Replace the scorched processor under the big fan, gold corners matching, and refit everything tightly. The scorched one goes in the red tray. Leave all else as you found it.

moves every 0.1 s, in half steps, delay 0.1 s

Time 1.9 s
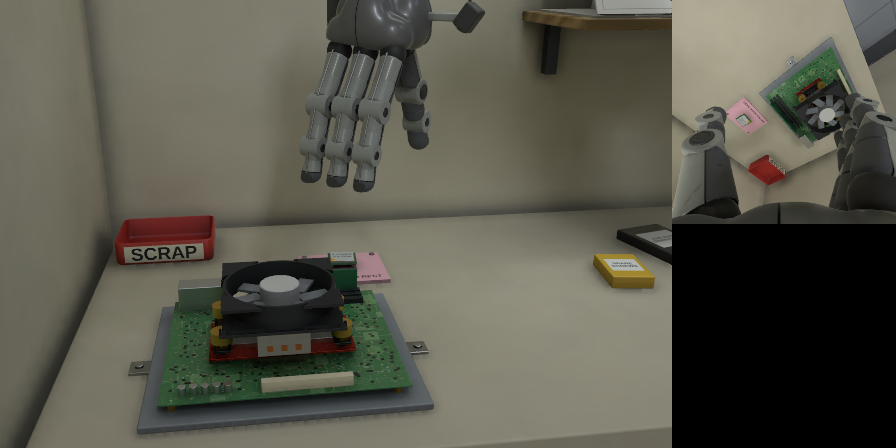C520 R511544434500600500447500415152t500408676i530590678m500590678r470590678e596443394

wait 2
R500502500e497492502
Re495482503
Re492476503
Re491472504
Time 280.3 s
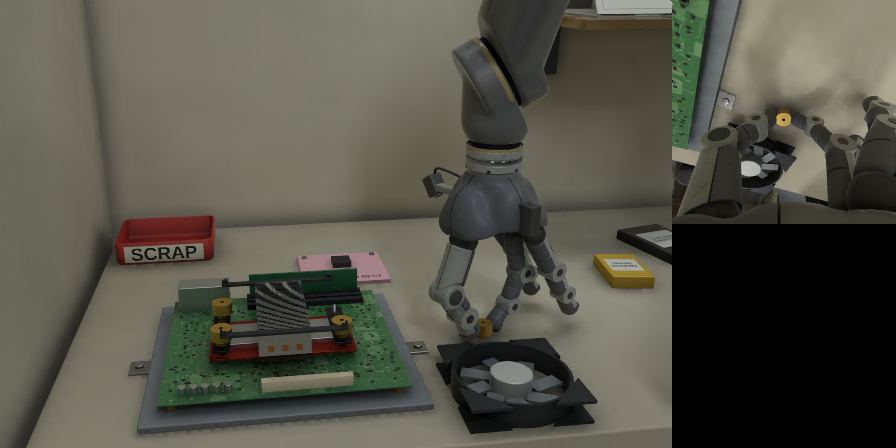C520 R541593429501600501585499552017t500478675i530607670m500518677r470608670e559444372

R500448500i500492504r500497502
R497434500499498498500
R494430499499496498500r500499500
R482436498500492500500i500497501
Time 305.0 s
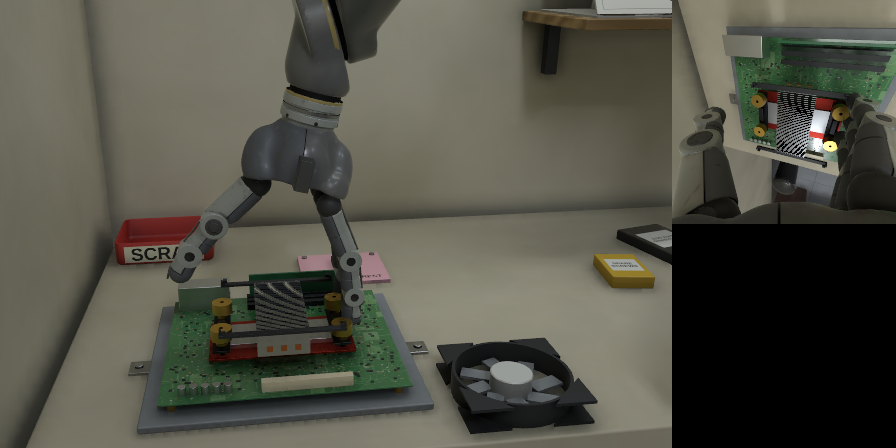C520 R480577421474597497596526513152t500407675i530591678m500596676r470591678e550456360

R488500462m500493503
R494498457i500494502m500491503r500494502
R502498452i500490504m500491503r500491504
R515498455i500486506m500494502r500487505
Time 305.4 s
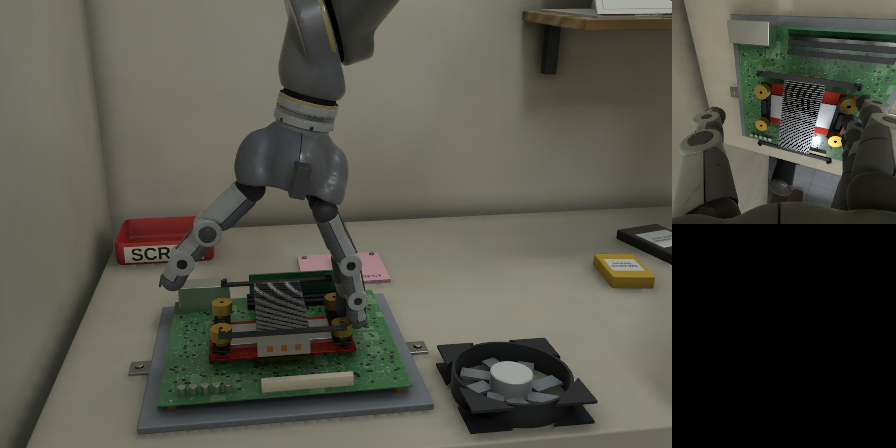C520 R480578417475597498595525516152t500407675i530601673m500591678r470600674e551456357

R523500474i500483507m500496502r500485507
R525502511i500487505r500489504
R524500537i500497502r500498501
R513498532i500503499m500501500r500504499
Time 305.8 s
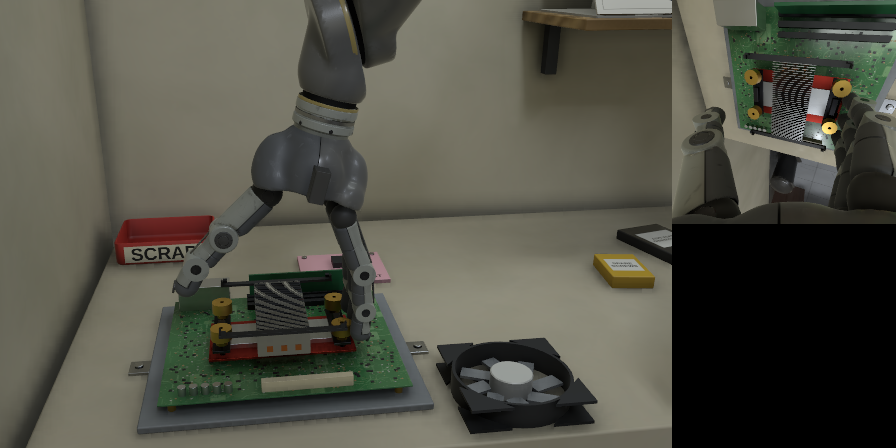C520 R485577414474597497595526514152t500407675i530585680m500587679r470585680e554453355

R505500514i500505498m500503498r500506498
Ri500504498m500504498
Rm500503499
R501496502
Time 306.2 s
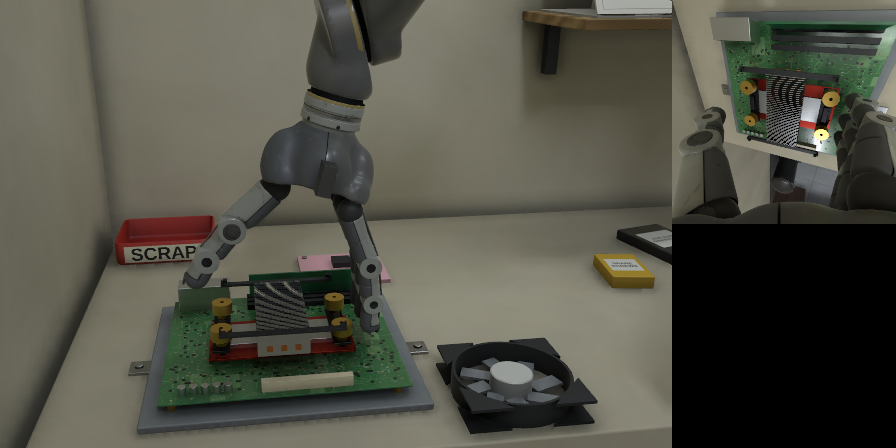C520 R486577417474596497596526513152t500407675i530590678m500589678r470590678e554452358

R500480500
R500462497500498500500
R500454500500488500500e520482501
R498454501500472500500e516480516
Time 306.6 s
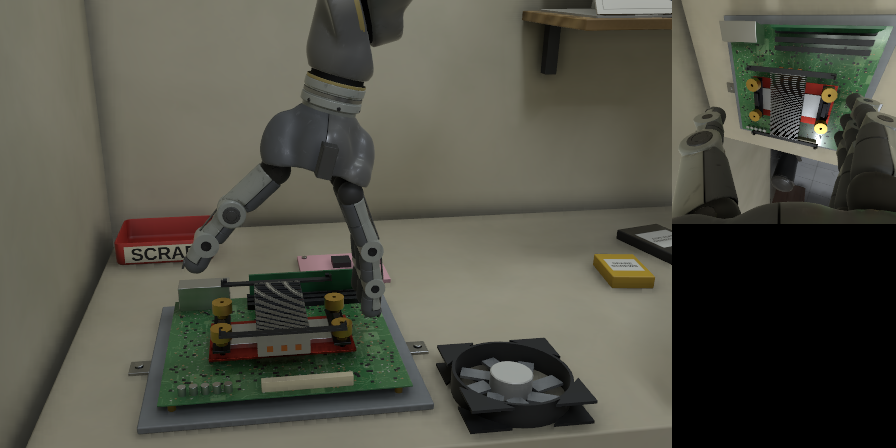C520 R486572417474596496595526515152t500407675i530590678m500591678r470590678e556450358

R497474502499444498500
R497492502499418498500
R495500503500408500500
R494498502500404500500
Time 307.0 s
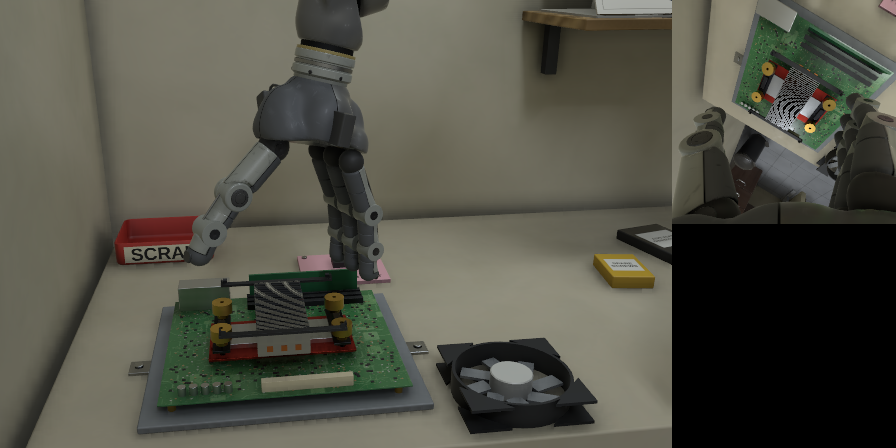C520 R485567418479597485577526558152t500407675i530590678m500591678r470590678e558446367

R494500502499404498500
R494502502499406498500
R493500500497406500500
R494500499497406500500e477526533
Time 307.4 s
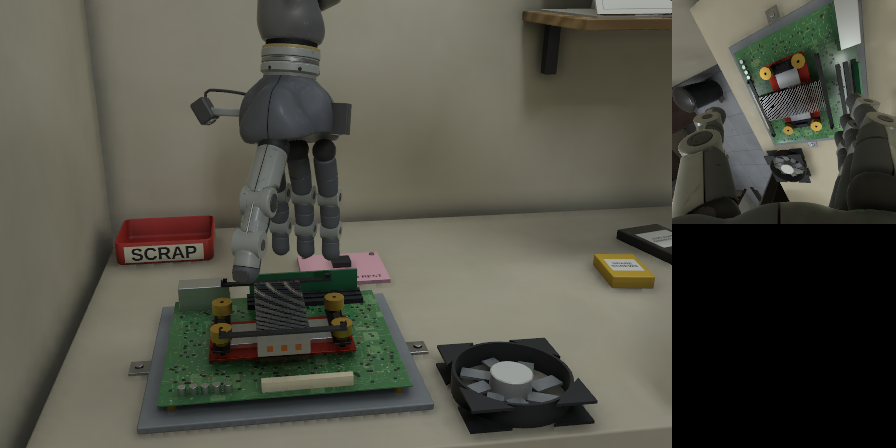C520 R484567418496597475517525595152t500407675i530590678m500591678r470590678e554449380

R494500499500406500500
R493502497500406500500
R494500499500406500500
R496500498500406500500
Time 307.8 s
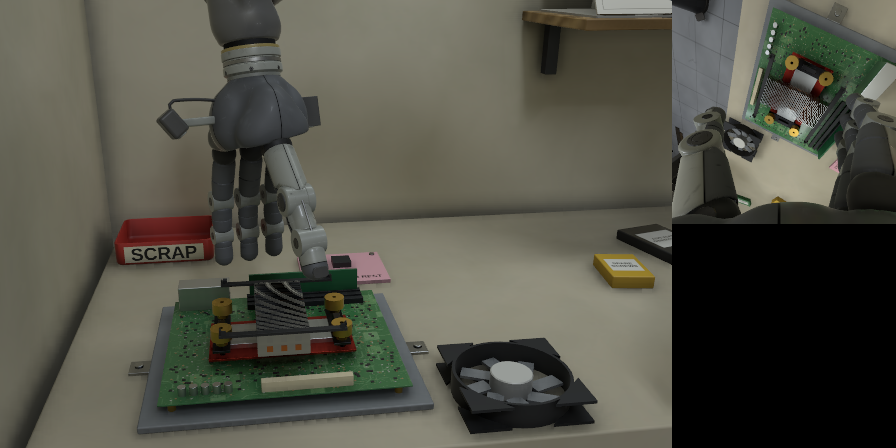C520 R483567417513597478449526582152t500407675i530590678m500591678r470590678e549454386

R495500496500406500500
R495500496500408500500
R495500496500408500500e495504486
R498504497502414499500
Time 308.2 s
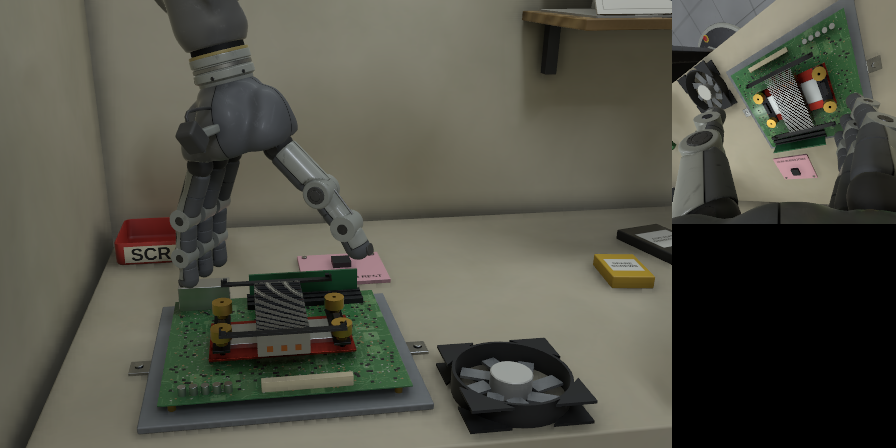C520 R482567417524597493407525526152t500407675i530590678m500591678r470590678e547456388

R499520496502440499500
R499536498500466500500
R500542500500486500500
R500538500
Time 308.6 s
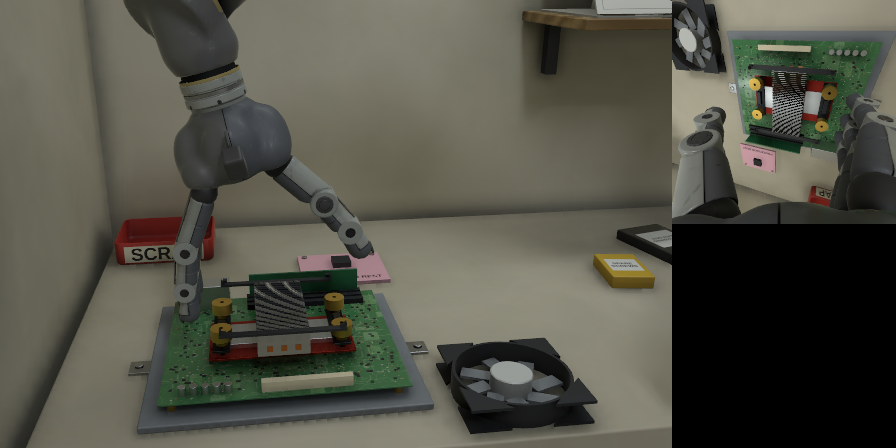C520 R482572417525597503404526487152t500407675i530590678m500591678r470590678e546457386

R500522500
hold
hold
hold
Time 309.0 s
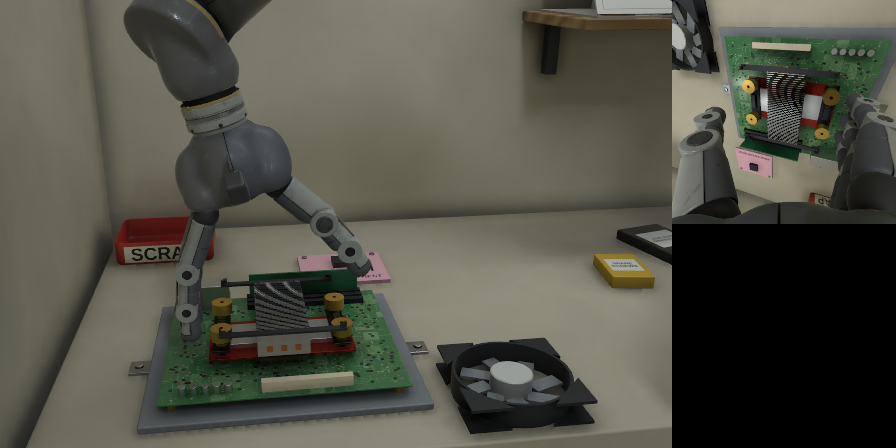C520 R482577417525597503404526487152t500407675i530590678m500591678r470590678e545460386

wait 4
R500498497
hold
R500500500
hold
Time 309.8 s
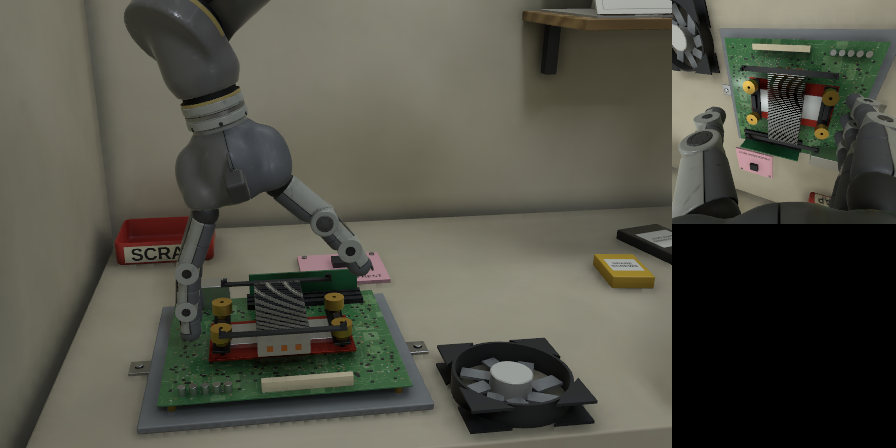C520 R482576417525597503404525488152t500407675i530590678m500591678r470590678e545459386

hold
R517500478
R533500464
R537498486500498500500
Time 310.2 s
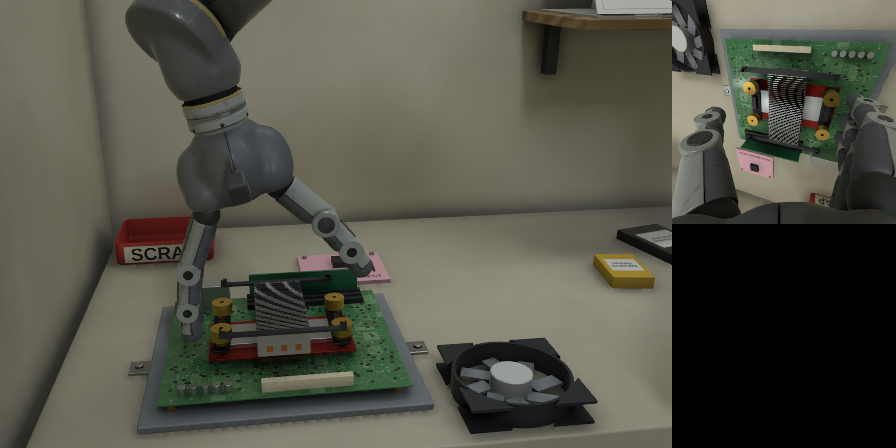C520 R483577415525597503404525488152t500407675i530590678m500591678r470590678e546458385

R531498522
R520500535m500495502
R513500540m500492503
R505500545m500490504r500496501
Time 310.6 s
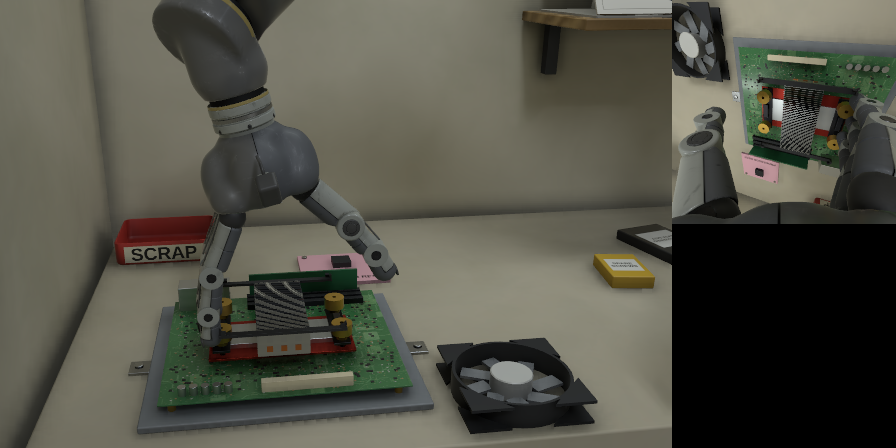C520 R489576414525597503404525485152t500407675i530595676m500598675r470594677e549454385

R499500550i500492504m500489505r500493503
R487500548i500487506m500493503r500489505
R478502531503510498500i500484508m500499500r500486506
R473502490i500486505m500502499r500489504
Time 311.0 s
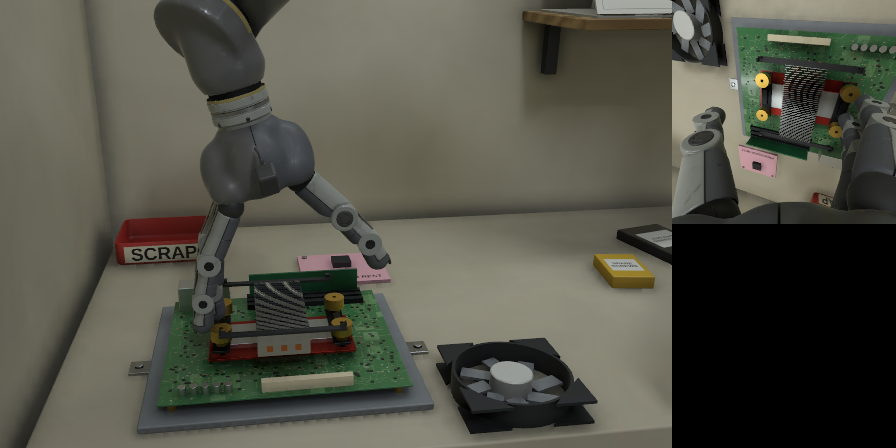C520 R487576421524597503404524484152t500407675i530597675m500588679r470595676e547456389

R479502461i500495502r500497501
R505500448i500502499r500503499
R526500454i500505498
R534498488i500505498r500504499
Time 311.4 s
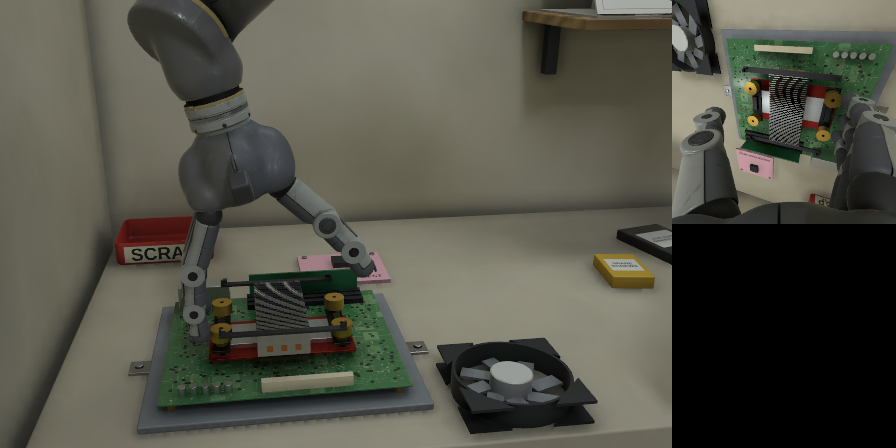C520 R484577415525597503404526487152t500407675i530586680m500590678r470587679e546458386

R531498522
R522500534
R515500541m500493503
R505500545i500495502m500490504r500495501
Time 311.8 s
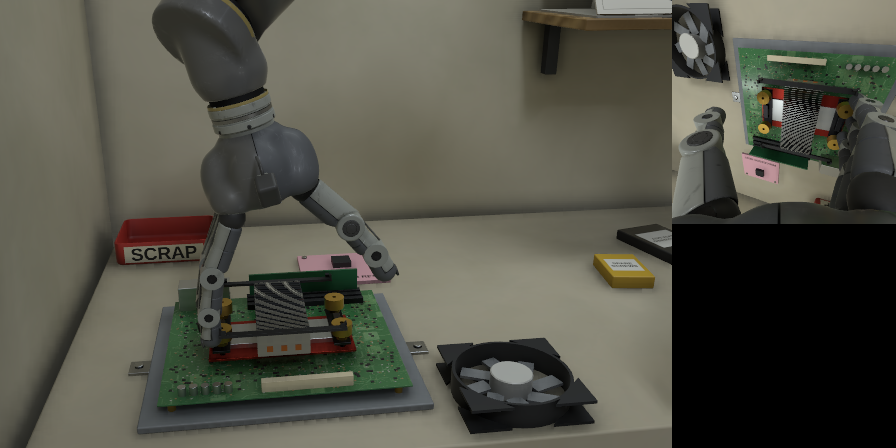C520 R489577414525597503404525485152t500407675i530595676m500598675r470595677e549454385

R497500548i500492504m500489505r500492503
R486500546i500487506m500494503r500489505
R477500531i500483507m500500501r500486506
R473502490i500486505m500502499r500489504
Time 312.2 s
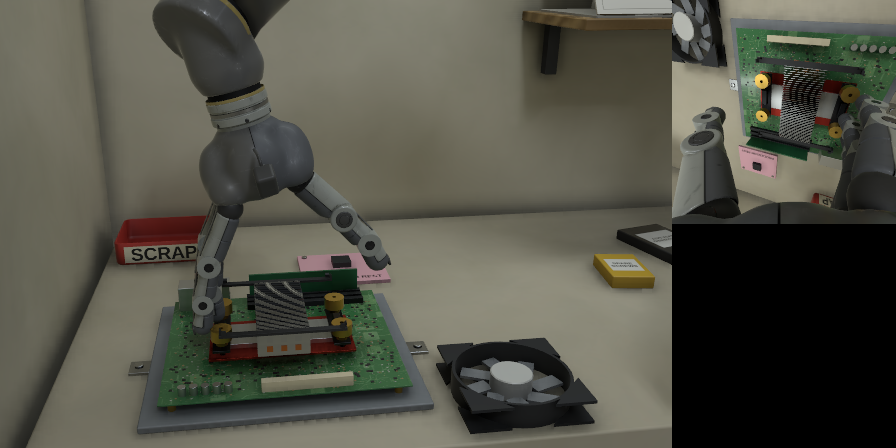C520 R487576421525597503404525485152t500407675i530597675m500588679r470595676e547456389

R479502461i500496502r500497501e488512472
R505500448i500503499r500503499
R526498454i500505498
R535498490
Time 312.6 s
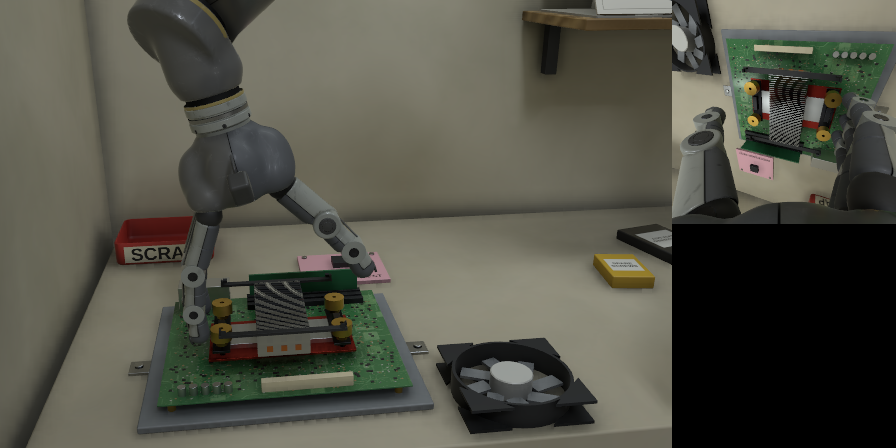C520 R483577416525597503404525487152t500407675i530586680m500590678r470586679e546458385

R531500522r500502499
R520500532
R515500541m500492503
R506500547i500495502m500490504r500495502
